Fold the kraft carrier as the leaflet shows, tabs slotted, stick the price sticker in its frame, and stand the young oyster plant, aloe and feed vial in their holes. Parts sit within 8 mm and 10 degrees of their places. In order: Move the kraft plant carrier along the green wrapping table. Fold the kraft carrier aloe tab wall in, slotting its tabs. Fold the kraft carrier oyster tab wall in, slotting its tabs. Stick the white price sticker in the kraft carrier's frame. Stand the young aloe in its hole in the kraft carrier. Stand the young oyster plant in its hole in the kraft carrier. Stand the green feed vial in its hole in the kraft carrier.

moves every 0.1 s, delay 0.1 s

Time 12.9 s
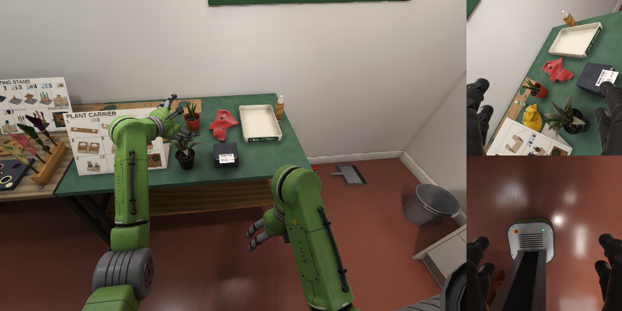C546 R528652315499600501600501508126t518426647i518574647m482574647r482426647e547617245 L452613403526546585548570447126t518574647i518426647m482426647r482574647e443624284 E494545

L473508485488501520500e497493510
L474506485489501519500e497492508
L475504486490501517500e498492507
L478502487491500514500e498493507
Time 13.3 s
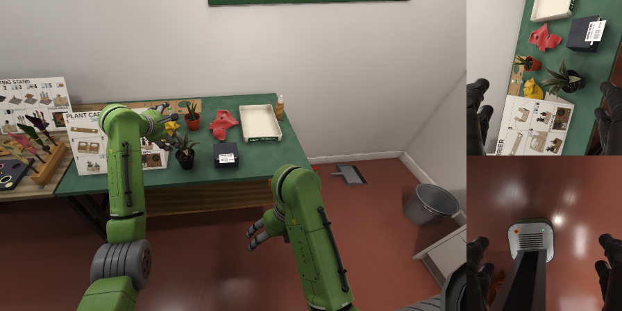C546 R528652315499600501600501508126t518426647i518574647m482574647r482426647e547618245 L441617397511565575525572435126t518574647i518426647m482426647r482574647e441621288 E494545

Re500499501 L480501487492500512500e498496508
L482499489493500510500
L485499490494499509500
L489499492495499507500
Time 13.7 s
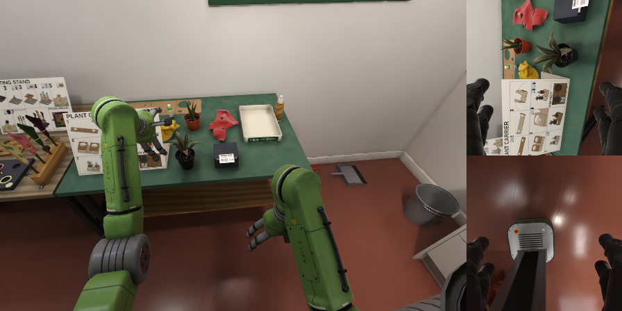C546 R528652315499600501600501508126t518426647i518574647m482574647r482426647e547617245 L432618392499574568512567427126t518574647i518426647m482426647r482574647e440620290 E494545

L494499494497500504500
L496499497498500502500
hold
hold
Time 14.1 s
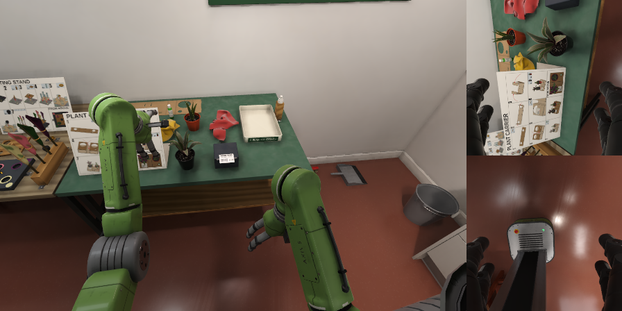C546 R528652315499600501600501508126t518426647i518574647m482574647r482426647e547617245 L428619390494577564508564424126t518574647i518426647m482426647r482574647e440619290 E494545

hold
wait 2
L501498497
hold
hold
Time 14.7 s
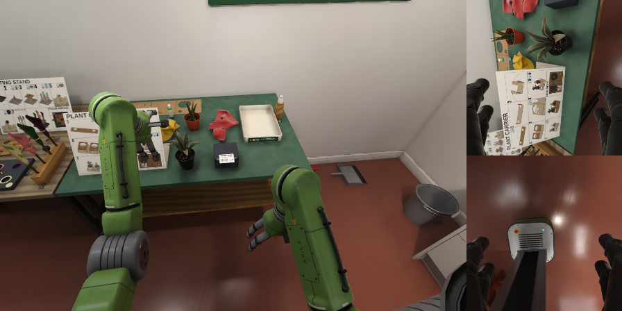C546 R528652315499600501600501508126t518426647i518574647m482574647r482426647e547617244 L428618390493577564508564424126t518574647i518426647m482426647r482574647e440618290 E494545

hold
hold
R502500500500500499500
R504501501501501498500
R508503503502502496500
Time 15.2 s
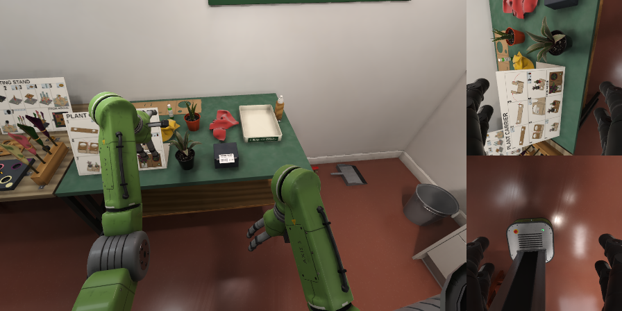C546 R529652315500600501600500508126t518426647i518574647m482574647r482426647e547617245 L428618390493577564508564424126t518574647i518426647m482426647r482574647e440618290 E494545

R512505504503503494500
R516506507503503492500
R519506510504504490500e500502502
R522506512506505488500e500501500
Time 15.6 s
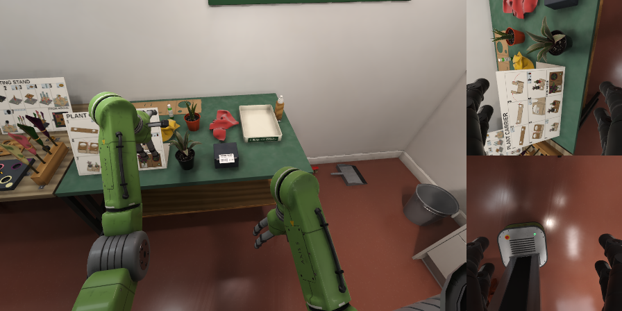C546 R534654318509600505600491503126t518426647i518574647m482574647r482426647e547620245 L428618390493577564508564424126t518574647i518426647m482426647r482574647e440618290 E494545

R525505514508505486500e500504501 Le500499500
R527504517509505484500e500508502 Le500499500
R529502521511505483500e499508503 Le500498500
R530500524514505483500
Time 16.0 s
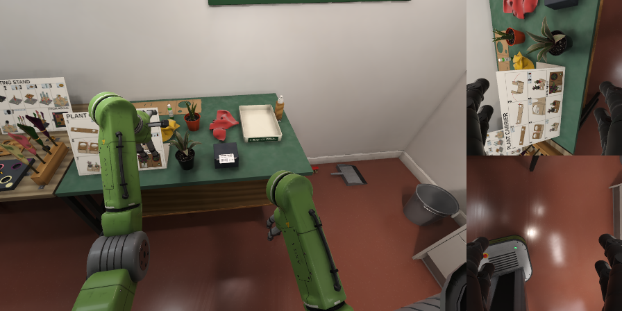C546 R545656325529595513596472494126t518426647i518574647m482574647r482426647e546621246 L428618390493577564508564424126t518574647i518426647m482426647r482574647e440618290 E494545

R530497527516505482500e500509502
R528493530518504482500e499508502 Le499505502
R525489534520503482500e499509503 Le500501502
R521485537523501482500e499511503 Le500499501
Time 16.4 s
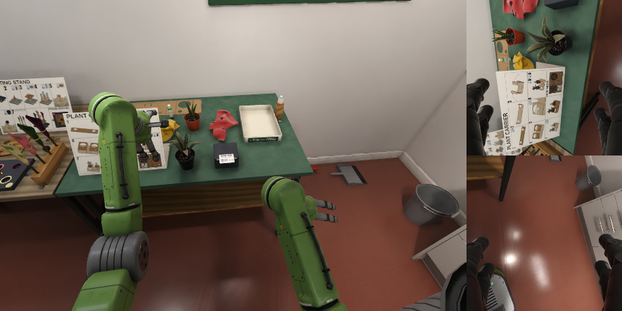C546 R558654337552580530585452479126t518426647i518574647m482574647r482426647e546624247 L428618390493577564508564424126t518574647i518426647m482426647r482574647e440618290 E494545

R516480540525498483500
R509476542527495484500
R501471543529493485500e499510503
R492467544531490487500
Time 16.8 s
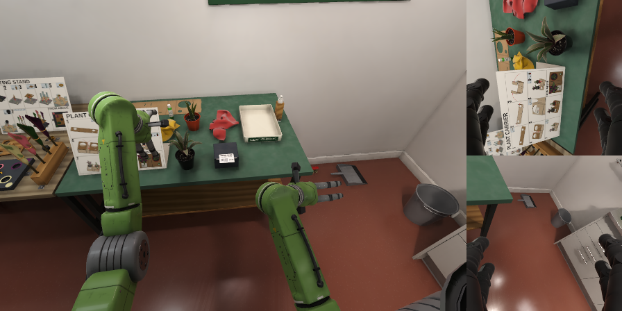C546 R564645355566552554574444463126t518426647i518574647m482574647r482426647e545629249 L428618390493577564508564424126t518574647i518426647m482426647r482574647e440618290 E494545

R483462545533487490500 Le499505502
R474457543533484492500e498509506
R465452541533480494500e498506507
R456451537532476496500
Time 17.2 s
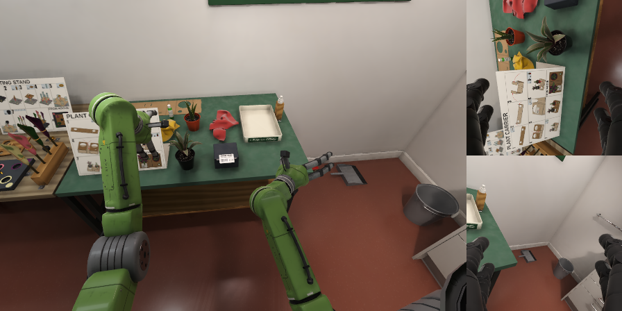C546 R556628374559513580575453453126t518426647i518574647m482574647r482426647e544633252 L428619390493577564508564424126t518574647i518426647m482426647r482574647e440619290 E494545

R448451531530472498500e497508509 Le500499501
R440453526527469499500
R434460520522466499500e496504512
R430469515516464499500e496504513 Le500498500
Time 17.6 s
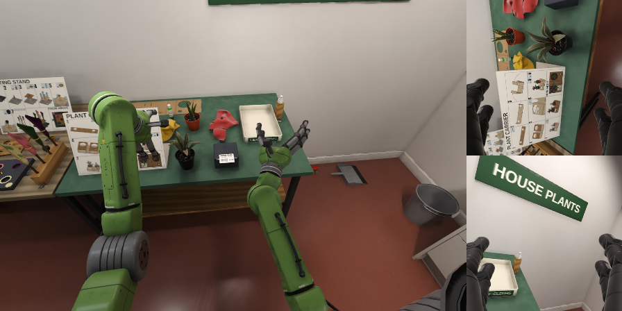C546 R534608388525477594589468468126t518426647i518574647m482574647r482426647e543635256 L428618390493577564508564424126t518574647i518426647m482426647r482574647e440618290 E494545

R429480510509463499500
R429492505503463499500
R432502502497465498500 Le500503502
R437513499491467496500e497495515
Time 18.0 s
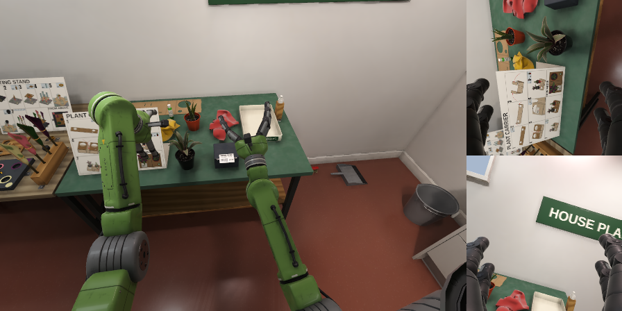C546 R504601392479467592595469511126t518426647i518574647m482574647r482426647e541637261 L428618390493577564508564424126t518574647i518426647m482426647r482574647e441618290 E494545

R444520497486470495500
R454529497480474494500
R464531497477479494500
R475533497475485493500
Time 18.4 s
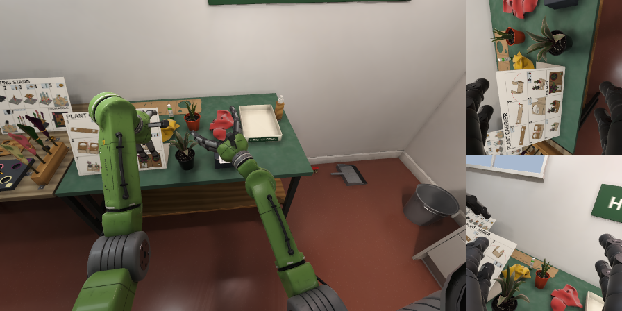C546 R481611391444488582581471551126t518426647i518574647m482574647r482426647e540633266 L428618389493577564508564424126t518574647i518426647m482426647r482574647e441619290 E494545

R486533498474491493500
R495533499474496493500
R503531500474500492500
R510527501476504492500
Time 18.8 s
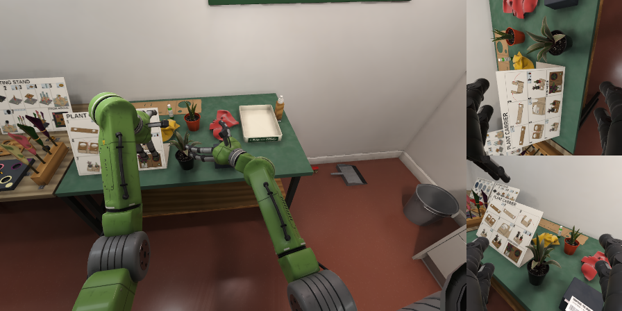C546 R476626391436521574572485568126t518426647i518574647m482574647r482426647e539622271 L428618389493577564508564424126t518574647i518426647m482426647r482574647e441619290 E494545

R516524502477508492500
R520521502479511493500
R523517502481513493500
R525514501484514493500
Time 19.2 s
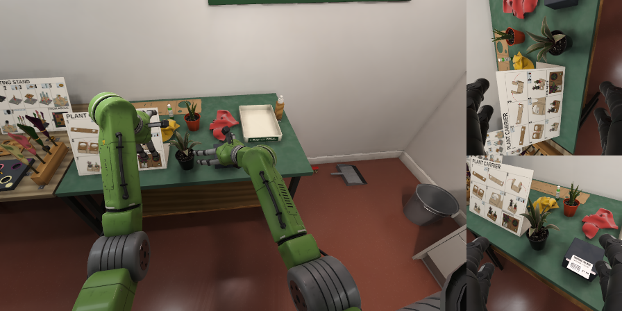C546 R483637392447549569579498561126t518426647i518574647m482574647r482426647e538613274 L428618389493577564508564424126t518574647i518426647m482426647r482574647e441619290 E494545

R526510501486514494500
R525508500488514495500
R524506500490513495500
R522503499492512495500
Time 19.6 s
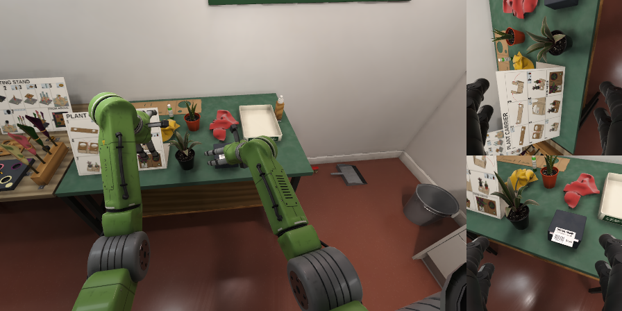C546 R493642393465566567589502545126t518426647i518574647m482574647r482426647e537608277 L428618389493577564508564424126t518574647i518426647m482426647r482574647e441619290 E494545

R520502499493511496500
R516502499495510497500
R512500499497508498500
R508500498498505498500
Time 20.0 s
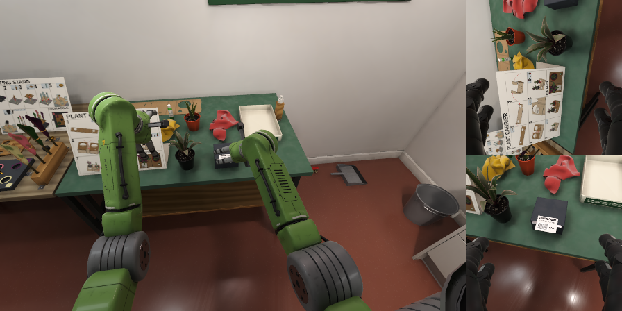C546 R501643393478573565595501531126t518426647i518574647m482574647r482426647e537605278 L428618389493577564508564424126t518574647i518426647m482426647r482574647e441619290 E494545

R505499498
R502500498499501500500
hold
hold
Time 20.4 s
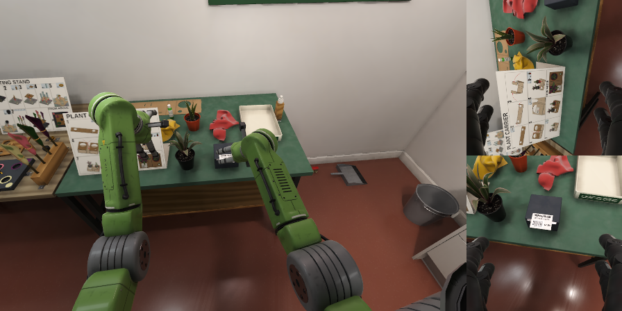C546 R503644393481574564596500528126t518426647i518574647m482574647r482426647e537605278 L428618389493577564508564424126t518574647i518426647m482426647r482574647e441619290 E494545

R500499499
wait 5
R501498498
hold
hold
hold
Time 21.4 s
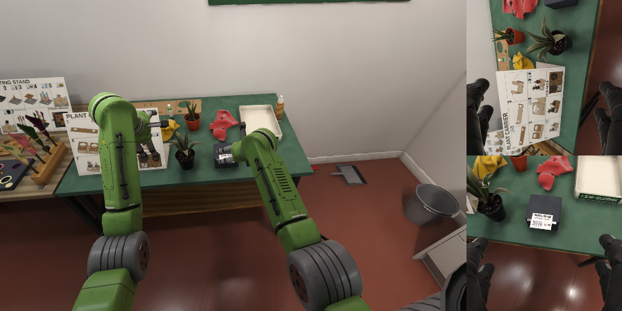C546 R503643393481574564596500528126t518426647i518574647m482574647r482426647e537605278 L428618389493577564508564424126t518574647i518426647m482426647r482574647e441619290 E494545

hold
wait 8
R490498500500497500500t500504500i500496500m500496500r500504500e496506506 L508492495497500500500t500496500i500504500m500504500r500496500
R478497502500494500500t500509500i500491500m500491500r500509500e492509511 L516485491493500499500t500490500i500510500m500510500r500490500
R465495504500491499500t500512500i500488500m500488500r500512500e488510516 L520480490491500499500t500488500i500512500m500512500r500488500
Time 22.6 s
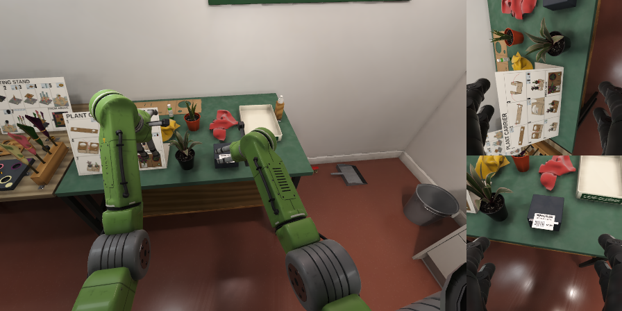C546 R500643393480574564595500530126t518428647i518571647m482571647r482429647e537605279 L430616388493578562509562422126t518572647i518429647m482429647r482571647e441617291 E494545

R460495505500490500500t500510500i500489500m500489500r500511500e486504519 L518482491491500499500t500490500i500511500m500511500r500489500
R462496504500490500500t500507500i500489500m500489500r500511500 L511489494494500500500t500493500i500511500m500511500r500489500
R471495503501492500500t500505500i500489500m500489500r500511500 Lt500495500i500511500m500511500r500489500
R484497500t500505500i500489500m500489500r500511500 L501499498499500500500t500495500i500511500m500511500r500489500
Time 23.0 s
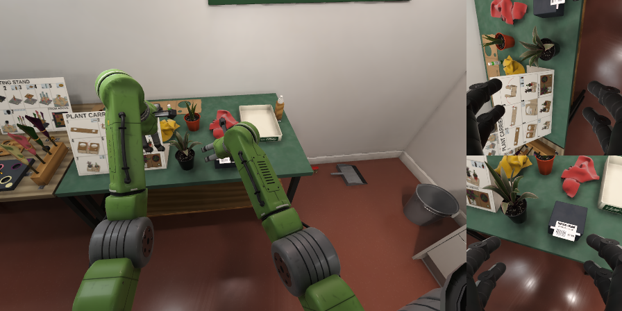C546 R485642395472575560591500542100t518441647i518557647m482557647r482443647e531608285 L436611385494584553509554416099t518559647i518443647m482443647r482557647e444610294 E494545

R495498499t500506500i500489500m500489500r500511500 Lt500494500i500511500m500511500r500489500
Rt500507500i500489500m500489500r500511500 Lt500493500i500511495m500511495r500489495
Rt500508500i500489500m500489500r500511500 Lt500492500i500504500m500504500r500496500
Rt500509500i500488500m500488500r500512500 Lt500491499i500504496m500504496r500496496
